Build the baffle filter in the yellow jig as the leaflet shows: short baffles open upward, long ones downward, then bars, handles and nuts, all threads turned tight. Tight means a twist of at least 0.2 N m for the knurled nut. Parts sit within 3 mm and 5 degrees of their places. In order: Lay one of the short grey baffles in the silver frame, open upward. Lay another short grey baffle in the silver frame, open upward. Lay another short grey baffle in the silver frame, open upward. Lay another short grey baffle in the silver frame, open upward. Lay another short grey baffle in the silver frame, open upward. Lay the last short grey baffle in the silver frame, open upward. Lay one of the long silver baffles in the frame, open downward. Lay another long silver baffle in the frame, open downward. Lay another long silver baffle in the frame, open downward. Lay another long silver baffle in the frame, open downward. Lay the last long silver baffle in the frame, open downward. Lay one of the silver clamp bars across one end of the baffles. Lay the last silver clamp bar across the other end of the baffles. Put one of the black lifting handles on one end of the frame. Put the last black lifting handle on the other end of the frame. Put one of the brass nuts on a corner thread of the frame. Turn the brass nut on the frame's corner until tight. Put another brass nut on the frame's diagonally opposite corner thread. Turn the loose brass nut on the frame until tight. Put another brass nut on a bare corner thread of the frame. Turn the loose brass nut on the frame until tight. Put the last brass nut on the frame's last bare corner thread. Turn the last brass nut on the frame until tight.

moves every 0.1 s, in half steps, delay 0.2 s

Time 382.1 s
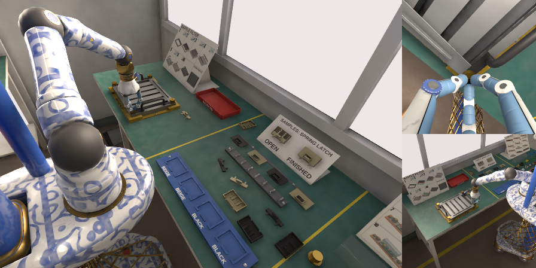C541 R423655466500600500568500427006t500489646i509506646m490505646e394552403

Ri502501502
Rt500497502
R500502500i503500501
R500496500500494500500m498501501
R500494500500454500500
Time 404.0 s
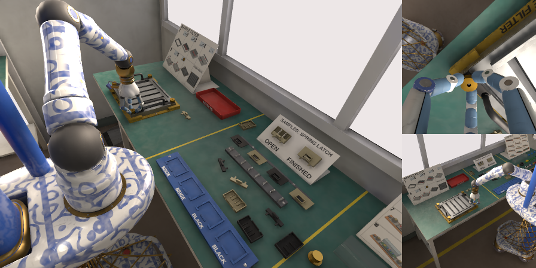C541 R423659466500600500564500577018t500483644i516504644m488513645e406546404

Rt500521489i470494481m523476480
R500496500500502500500t500520490i471495483m521477482
R500498500500514502500i470496482m521476481
R500498498502528502500t501523487i467494479m525474477
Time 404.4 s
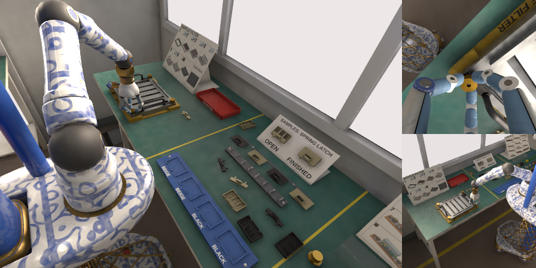C541 R423659466500600500565500576019t500483645i516504644m487512645e406546405

R502498498502540500500t501526484i464492475m528472472
R502498498500546500500t501528481i461491470m531470467
R502498498500540500500t501528482i461493471m530468468
R502498500500528500500t501527482m528466468
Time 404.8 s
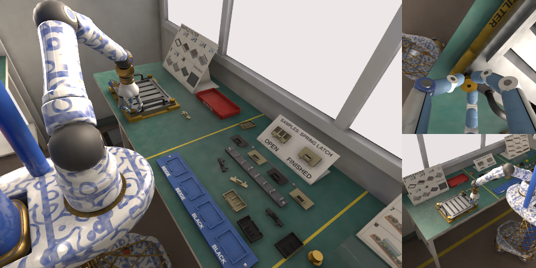C541 R423659466500600500582500558018t500484644i516502644m489515645e404547404

R502496500t501527482i460496471m527464467
Rt501527482i460498472m526463467
hold
Rt501527482i459500472m525462468
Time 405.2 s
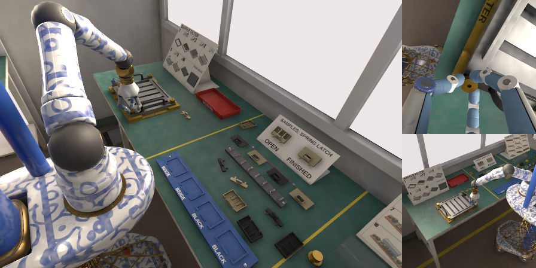C541 R423659466500600500588500548018t500484644i516501644m490516644e403548404

R502496500500506500500t501527482
R502496500500518500500t502527482i459501472m524461467
R502496498500532500500t502527482i459502472m524460467
R502496498500544500500t502527482i458503472e483506497
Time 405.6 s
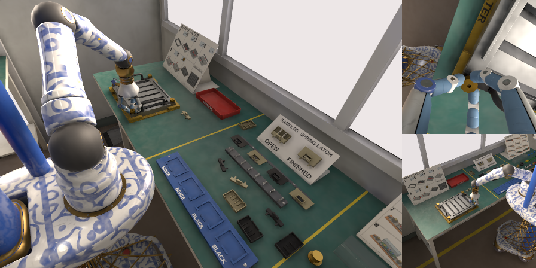C541 R423659467500600500589500546018t500484644i516501644m490515644e403548404

R502496498502548500500t502527482m523459466
R502496498502540500500t502527482i458505472m523458466
R504496497500530500500t502527482
R504496497500518500500t502527482
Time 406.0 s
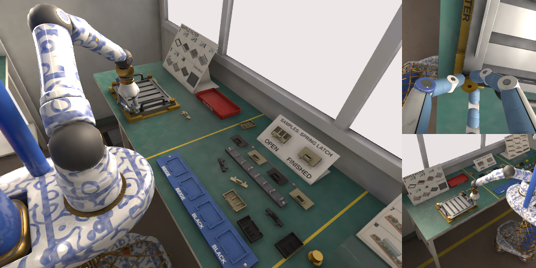C541 R423659467500600500599500516018t500484644i516501644m490516644e400549404

Rt502527482i457505472m522457466
Rt502527482
Rt502527482
Rt502521487i463498476m524465471
Rt501508496i489498495m510488493
R502496498t500499500i501500500m500501500
Rt500499500i500502500m498501500
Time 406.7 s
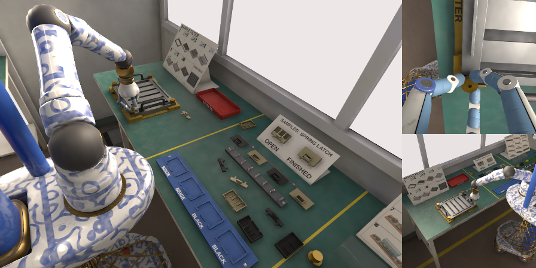C541 R423659467500600500599500510018t500484644i516500644m491516644e400549404

Rt500499500i500503500m497500500
Rt500499500i500503500m497500500
Rt500495500i504507500m492501501
Rt500489501i507512502m488500502
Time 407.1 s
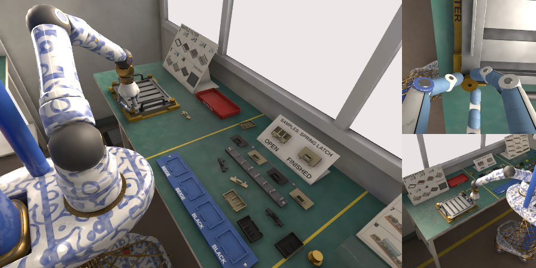C541 R423659466500600500600500509024t500481645i519500644m490518644e399549404

Ri508514502m489498502
Rt500495501i504509501m492497501
R500498500i501504501
R500484500m497499500
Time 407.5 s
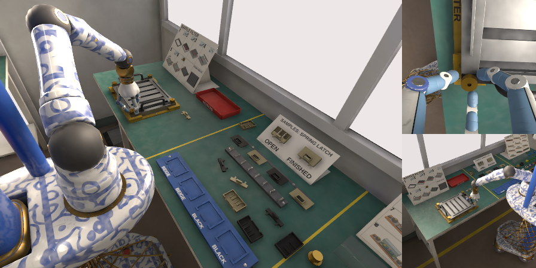C541 R423659466500600500600500509039t500472646i525511646m479518646e399549404

R500466500
R500450498
R500436500
R502418500e500466474
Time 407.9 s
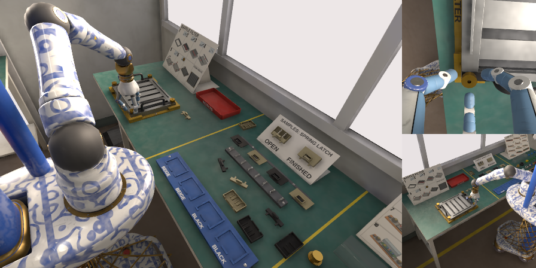C541 R423655466500600500600500509044t500471646i526515647m475515646e400548403

R502404500e501464469
R500404498e506466471
R500412500t500499500e508470474
R500434500e507480483
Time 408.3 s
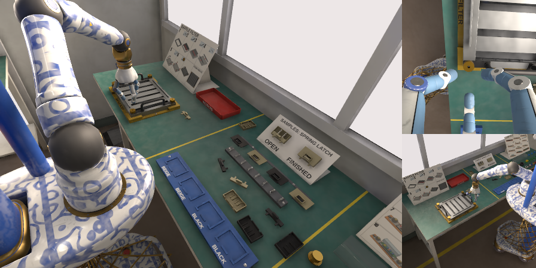C541 R423639466500600500600500509044t500471646i526515647m474515646e400540397

R500456500e505488491
R500480500
hold
hold
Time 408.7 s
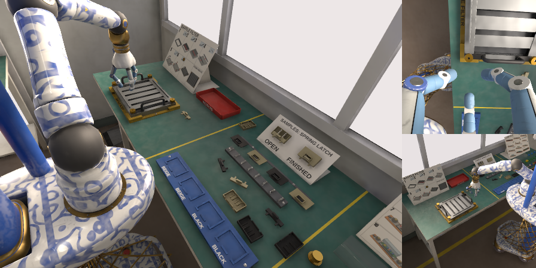C541 R423624466500600500600500509044t500470646i526515647m474515646e401535392

hold
hold
hold
hold
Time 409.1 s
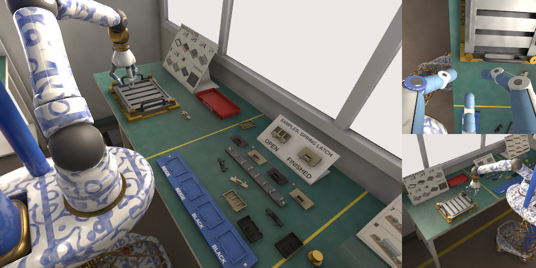C541 R423624466500600500600500509044t500470646i526515647m474515646e401535392

R500498500
hold
hold
hold
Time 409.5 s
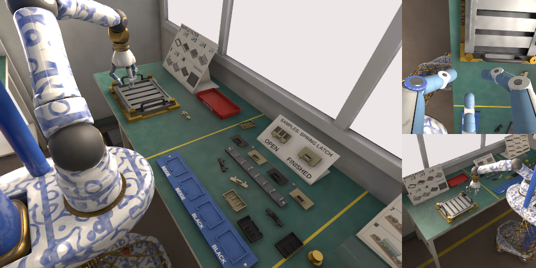C541 R423624466500600500600500509044t500470646i526515647m474515646e401535392

done
